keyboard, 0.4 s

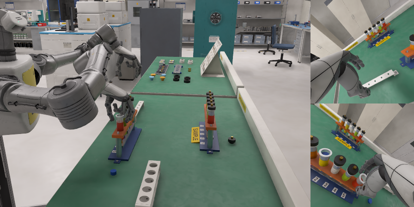R -137 413 1020, 0 100 0, 99 0 -14, 41, tips 14 22 134, 26 79 135, 7 80 135, -11 44 67. L -139 344 1445, 0 100 0, -100 0 6, 69, tips 12 -8 134, 26 -93 136, 7 -94 136, -11 -44 71. Base. Camera 567, 0 33 94, 100 0 0

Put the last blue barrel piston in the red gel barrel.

R> r19 s1 x1 thumb 0 2 0 index 0 -2 0 middle 0 -2 0 ring 0 0 2 L> x1
